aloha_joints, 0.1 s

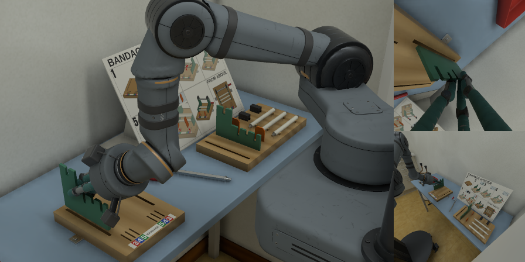R joints 41 -97 63 116 73 -62 16, 592 151 97, 80 -1 -59, 1 100 0, 11. Torso joints 770. Base. Camera -183 723 766, 54 -68 -49, -78 -62 0
[0.721, -1.690, 1.105, 2.022, 1.278, -1.084, 0.279, 0.09, 0.770, 0.000, 0.000, 0.000]

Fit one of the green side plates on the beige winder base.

[0.723, -1.691, 1.119, 2.021, 1.265, -1.084, 0.284, 0.00, 0.770, 0.000, 0.000, 0.000]
